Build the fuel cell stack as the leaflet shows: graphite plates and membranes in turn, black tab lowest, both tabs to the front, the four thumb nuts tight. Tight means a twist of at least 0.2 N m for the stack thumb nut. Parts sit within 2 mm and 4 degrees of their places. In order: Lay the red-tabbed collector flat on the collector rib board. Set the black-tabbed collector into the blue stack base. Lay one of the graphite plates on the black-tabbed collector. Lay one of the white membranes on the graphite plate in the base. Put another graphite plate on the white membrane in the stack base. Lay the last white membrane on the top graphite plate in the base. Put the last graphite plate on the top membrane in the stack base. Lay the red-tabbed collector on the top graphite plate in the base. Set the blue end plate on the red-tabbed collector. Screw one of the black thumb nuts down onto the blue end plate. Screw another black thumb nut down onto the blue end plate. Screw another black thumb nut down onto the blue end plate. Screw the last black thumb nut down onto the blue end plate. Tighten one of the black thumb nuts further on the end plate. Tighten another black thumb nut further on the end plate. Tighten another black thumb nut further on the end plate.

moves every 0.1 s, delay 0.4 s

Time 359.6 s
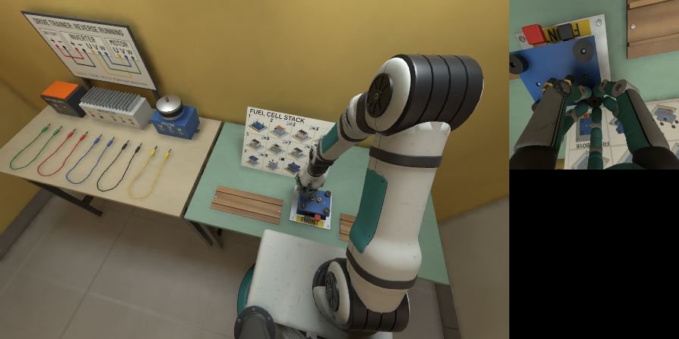C559 R556703347500600500479500598029t500478645i518487644m518514644r491520645l478499645e555547305

R511497485500468500500
R518499475500468500500i501500500
R525499466500468500500
R529499462500467500500
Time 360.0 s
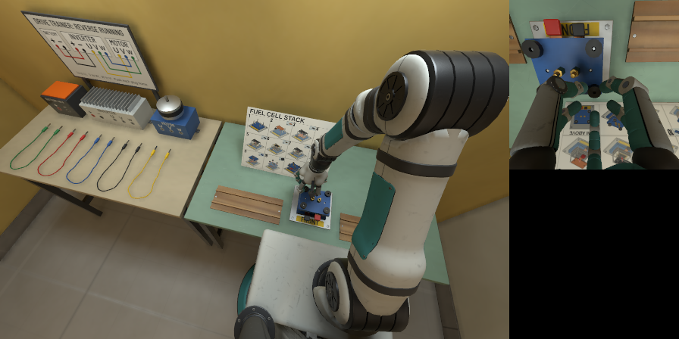C559 R557696347500600500459500591044t500470646i528490646m518523646r483525646l471491646e555543300

R529499462500467500500
R525500466500467500500
R518501476500467499500
R510503486500467499500
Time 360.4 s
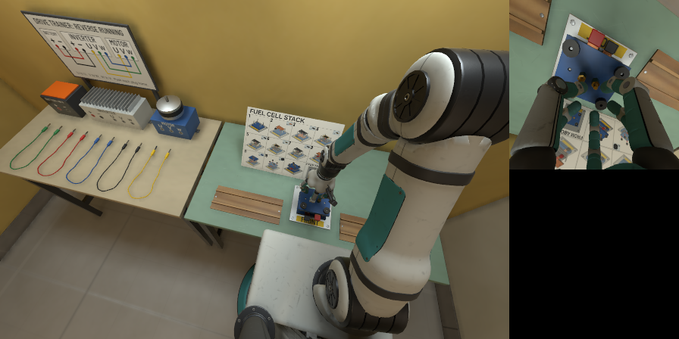C559 R564696338500600500422500562045t500470647i529490646m518524646r482525647l471491646e559540295

R504509494500467500500
R502514497500467500500
R501516499500468499500
R501515499500470500500
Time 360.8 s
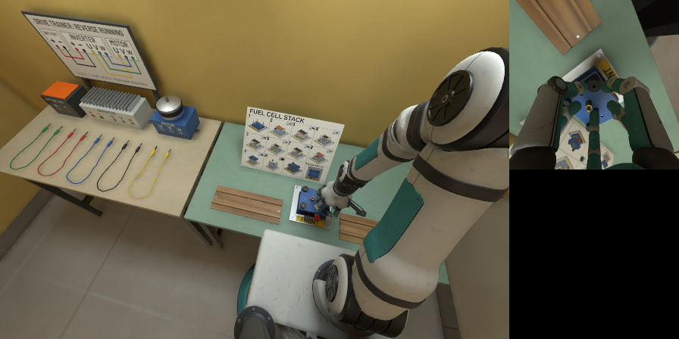C559 R574696324499600500402499518045t500470647i529490646m518524646r482525647l471491646e564538290

R500510499500481500500
R500505499
hold
hold
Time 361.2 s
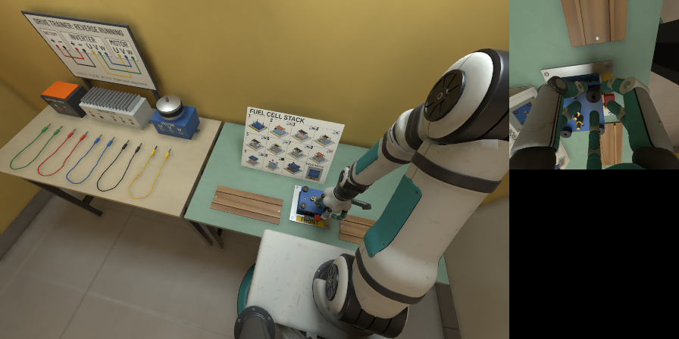C559 R575701323500600500405500469045t500470647i529490646m518524646r482525647l471491646e566541295

hold
R501500499t500504500i497501500m498498500r502497500l502501500
Rt500507500i494502500m496495500r504494500l506502500
Rt500510500i491503500m494492500r506491500l509503500
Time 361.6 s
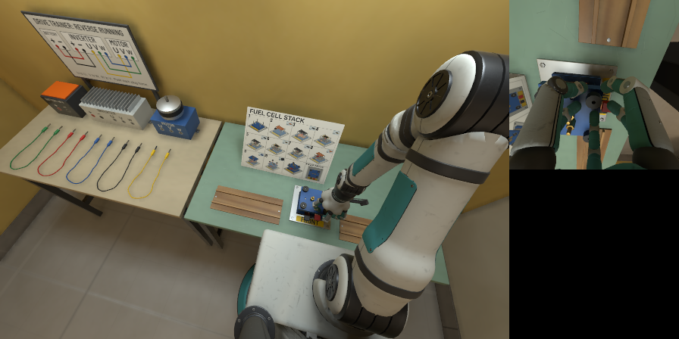C559 R575705323500600500411500454045t500470647i529490646m518524646r482525647l471491646e567543298

Rt500505500i490504500m493491500r506491500l511503500
Rt500505500i495502500m497496500r503495500l505501500
Rt500504500i495502500m497496500r503496499l505501500
R501500498500501500500t500504498i495502497m496496497r504495496l505502497
R501500498500502500500t500509494i487504492m491488492r509488491l514504492
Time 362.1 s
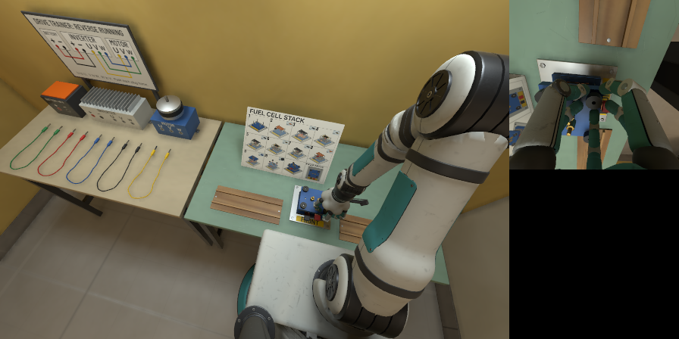C559 R575705323500600500411500454033t500477647i524492647m515520647r486520647l476492646e567544298

R500500498500503500500t500513492i482505489m489485488r512484488l519506488
R500500499500507500500t500513492i482506489m488484488r512483488l520506488
R501500498500523500500t500513492i482506489r512483488
R501501498500536500500t500515492i480507487m485484487r513481487l522506487
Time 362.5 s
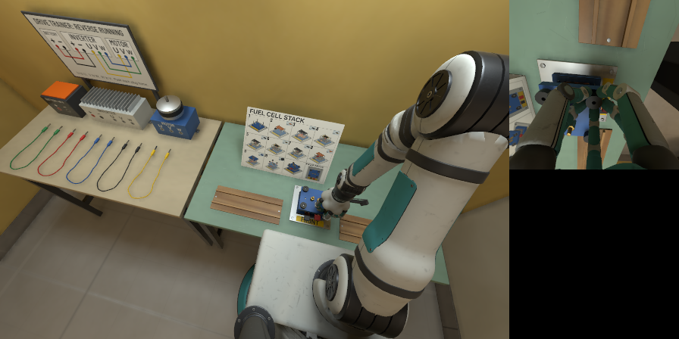C559 R575705323500600500411500454022t500481647i519494647m511515647r489515647l481494647e568544298

R501501498500527500500t500517490i477509485m482482484r513477484l525505484
R500500497500511500500t500520488i475512482m477482481r511474482l527503482
R500500497t500521487i474514480m474482479r510472480l528501481
Ri475515480r509471480l528500481
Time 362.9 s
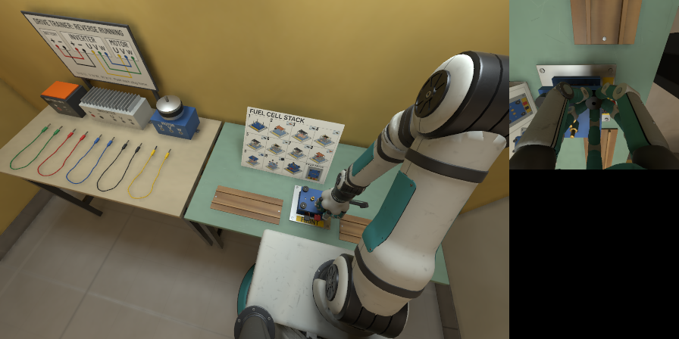C559 R575705323500600500405500469020t500482645i517493645m513513645r491515646l482496646e568544299

R500500498500503501500i476516481m473484480r509471480l529499481
R500500498500513501500r508471480l529498481
R500500498500521500500
R500500498500516500500i478518481m472485480r507470479l530496480
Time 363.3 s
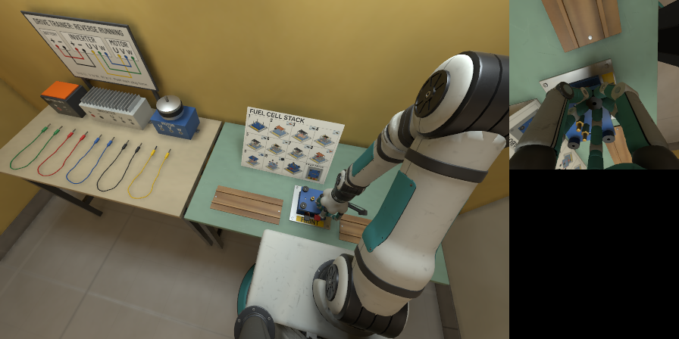C559 R575705323500600500400500493020t500482646i515491645m515510645r495516645l483498645e567544299

R501500499i480520482m472487481r506469480l532494480
Rt501521487i481522482r505469480l532493480
Ri481523482m472487480l532492479
R501500499500503500500t501521486i481524482m472487480r504468479l532491479
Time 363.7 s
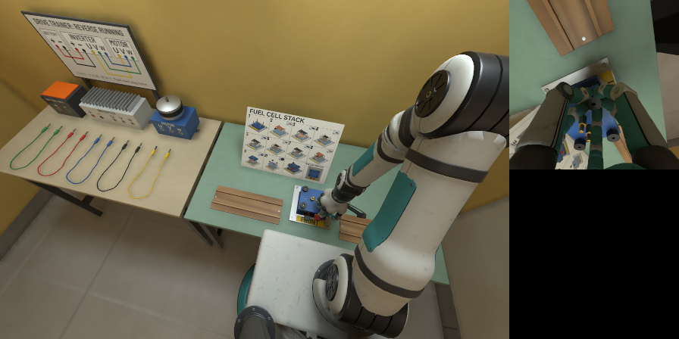C559 R575705323500600500400500509019t500482645i513490644m515509645r495516645l482499645e568544299

R501500499500513500500
R501500499500522500500t501521487i482525482r502467480l532491479
R501500499500517500500t501521487i482526482
R501500499500508500500t501521487i483528482r500465479l533490479
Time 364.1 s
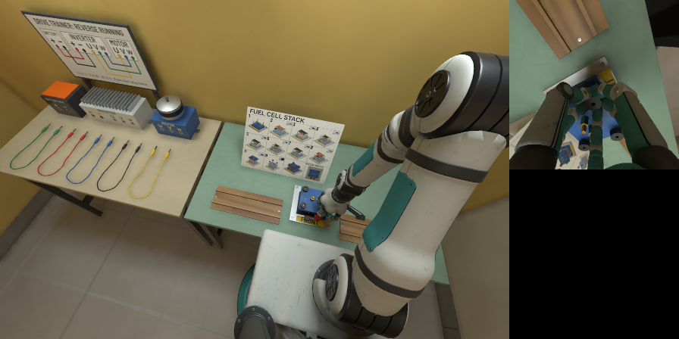C559 R575705323500600500401500513018t500482645i513490644m513511645r495516645l482498645e568544299

Rt501521487r498464479
hold
R501500499500503500500t501521487m473486481l533489478
R501500499500508500500
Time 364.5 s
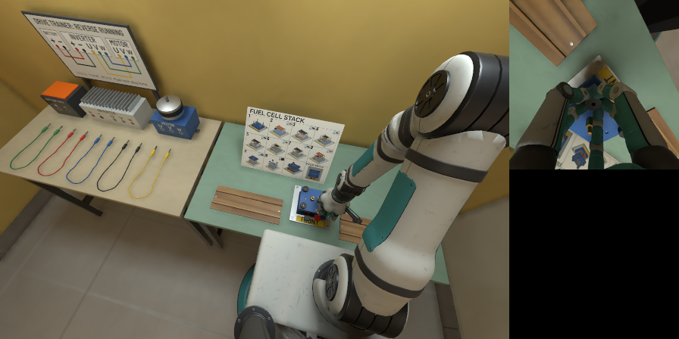C559 R575705323500600500405500532018t500482645i513489644m512511645r497517645l482497645e568544299

R501500499500513500500t501521487m473487481l534488478
R501500499500511500500
Rt501521487m472488481r498464479
Rt501521487
Rt501521487m471488481
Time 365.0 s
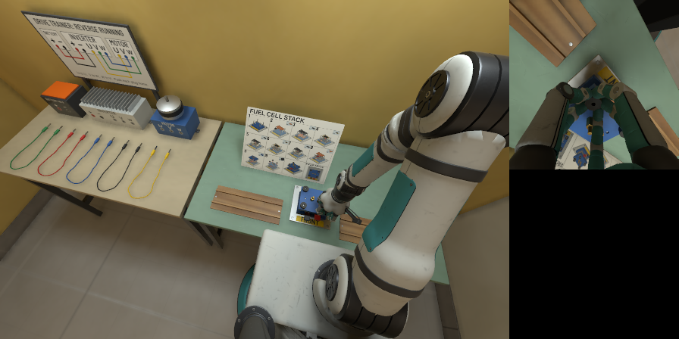C559 R575705323500600500406500535018t500482645i513489644m512511645r497517645l482497645e568544299

Rt501516490i485522486m478488485r499471485l528493483
R501498499t500506497i494505497m493496496r501490496l509499496
R501496499t500499500i501500500m500501500r499500500l500499500
Rr499500500l499499500
R501496498i501501500m499501500r498500500
R501495499t500500499i501501500m499501500l500498500
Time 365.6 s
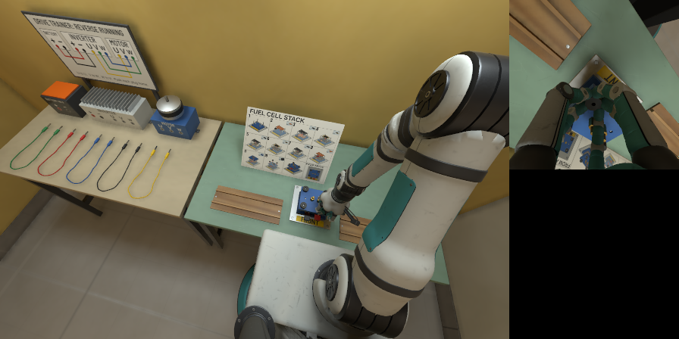C559 R575705323500600500409500541019t500482645i513488644m513511645r498517644l482497645e568544299

R501494499t500497499i503501499m500502499r497501499l499498499
R500489499t500492500i509501500m503508500r491505500l494495500
R500485498500499500500t500490501i514502501m504512500r488509500l491494500
R500483498500493500500i511502502m504510501r488505501l493495501
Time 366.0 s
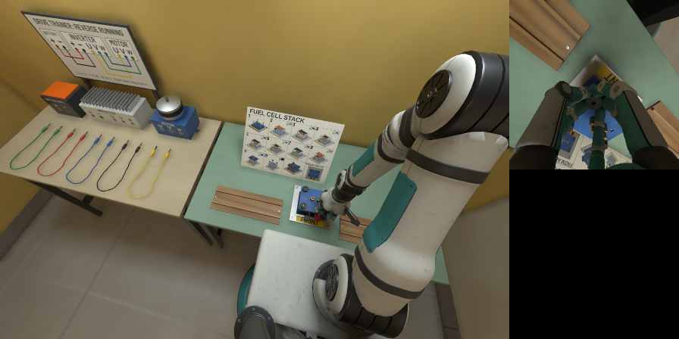C559 R575705323500600500410500544024t500480646i514487645m514513646r498520645l479498646e567543298

R500483499500485500500m502505501r492501502
R499488500500476501500
R496494501500470501500m500501501
R488497502500469500500
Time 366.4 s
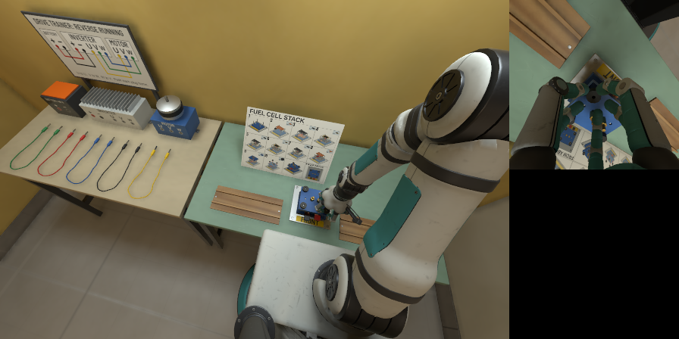C559 R575700323500600500409500542040t500472646i524489645m517521645r489525645l473492646e566541294

R479498505500468500500
R470499507500468500500
R465500508500469500500i501501501
R466500508501469500500
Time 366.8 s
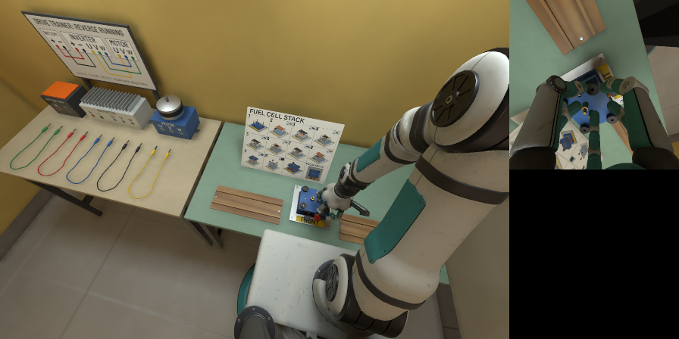C559 R573696323500600500400500507045t500470646i528490646m518524647r483525647l471491646e564537289

R471499507501468501500
R480500504500468501500
R489503501500469501500
R496509500500469501500
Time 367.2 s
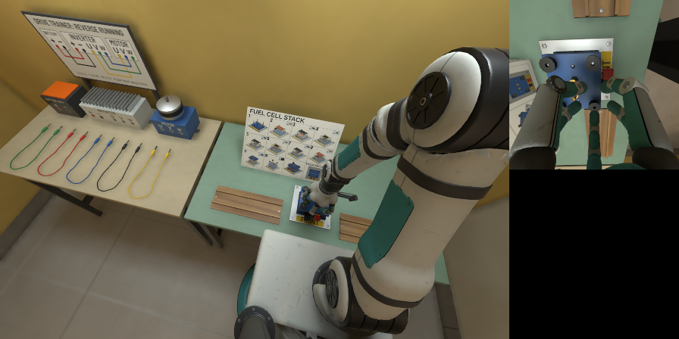C559 R560695327500600500408500460045t500470646i529490647m518525647r483525647l471491646e558537291

R499515499500468500500
R500517499501468500500
R500516499501471500500
R501511499500482500500
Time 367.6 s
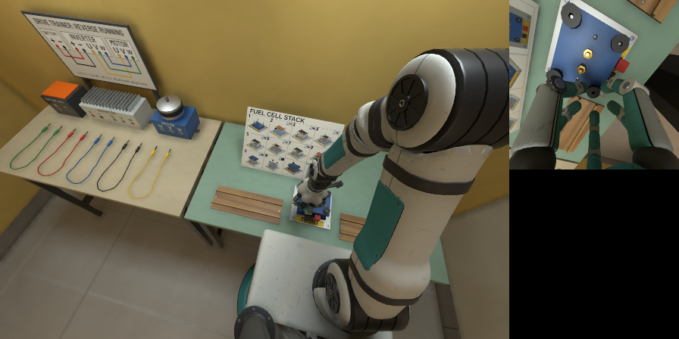C559 R552697329500600500437500423045t500470646i529491647m518525647r483525647l471491646e553538292

R501505499500493500500
hold
R501500498
hold
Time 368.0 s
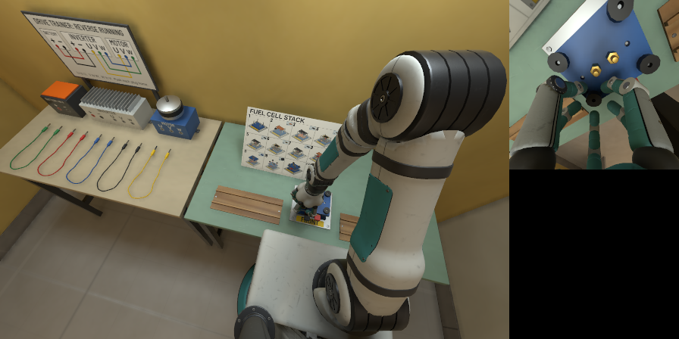C559 R552704329500600500476500403045t500470646i529491647m518525647r483525647l471491646e552543299

hold
Ri497500500m499498500r501498500l501500501
R501500499t500504501i494502500m496496500r503495500l504501501
R501500499500501501500t500508501i491503500m495493500r505493500l508502500
Rt500510501i490503500m493491500r506491500l510503500
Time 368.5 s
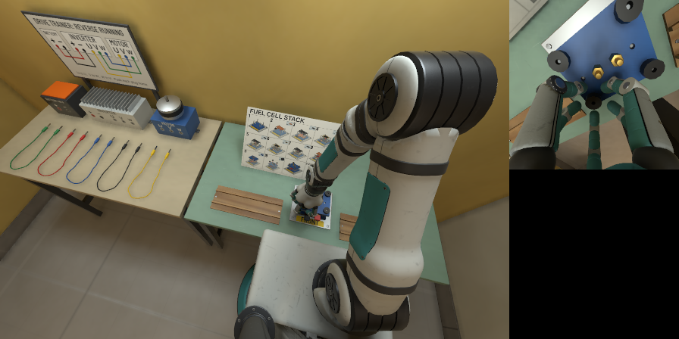C559 R552705329500600500479500402045t500470646i529491647m518525647r483525647l471491646e552544301

Rt500506500i494502500m497495500r503495500l506502500
Rt500506499i495502499m496495499r503495499l506502499
R500499499500501500500t500503498i495501497m497496497r503496497l504502497
Rt500509495i487504493m493490493r508489493l512504493
R501500499500502500500t500511494i483505490m491487491r510485490l516505491
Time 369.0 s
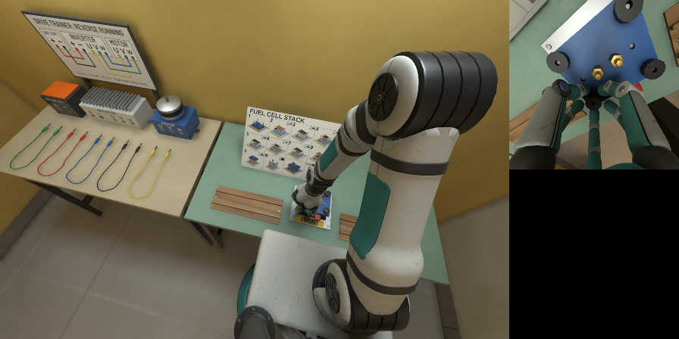C559 R552705329499600500478500403031t500477647i521493647m514519647r487519647l477492647e553544301

R501500499500507500500t500512493i481506488m490486490r511484488l518506489
R501500499500523500500t500513493i480507487m488485489r513482487l520506488
R501501499500537500500t500514492i479508486m488485488r513482487l521505487
R501500499500528500500i478509485m485485487r512480486l523503486
